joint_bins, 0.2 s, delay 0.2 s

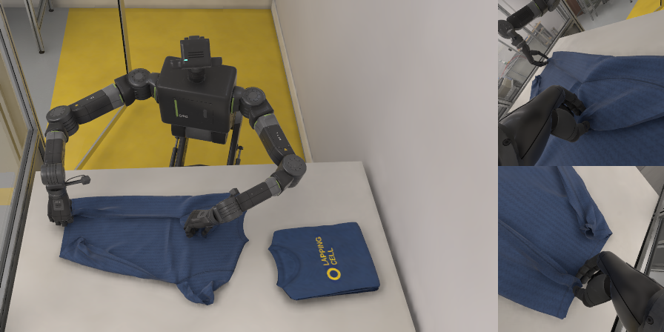R joints 87 49 -65 74 76 -91 6, 572 -352 829, -44 -12 -89, 86 24 -45, 12, tips 15 34 123, 21 62 126, 4 60 125, -14 63 123, -30 66 110. L joints 88 38 -73 81 110 -76 -63, 544 124 827, 6 -2 -100, 20 98 0, 19, tips 15 -32 124, 21 -65 126, 3 -67 126, -13 -68 123, -29 -69 111. Torso joints 173. Base. Camera 1601 350 2465, -65 -5 -76, -16 98 8

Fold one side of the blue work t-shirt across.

129 128 129 129 128 127 128 99 128 129 128 128 128 128 128 128 128 128 128 128 129 129 128 133 129 122 129 132 131 128 123 128 128 128 128 128 127 128 128 128 128 128 128 129 127 128 126 128 128 128
